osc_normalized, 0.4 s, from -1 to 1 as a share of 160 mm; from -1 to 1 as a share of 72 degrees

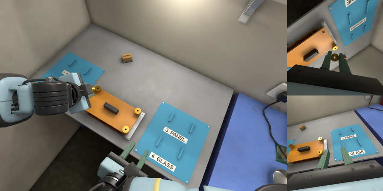R 379 -79 123, 81 -12 -58, -14 -99 1, 36. L 497 165 119, 55 11 -83, 62 60 50, 23. Base. Camera 309 -101 624, 44 14 -89, 39 -92 4

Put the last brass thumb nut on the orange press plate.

[0.000, 0.000, 0.000, 0.000, 0.000, 0.000, 0.35, -0.160, 0.004, 0.014, 0.327, 0.075, -0.444, 0.79, 0.000, 0.000, 0.000]
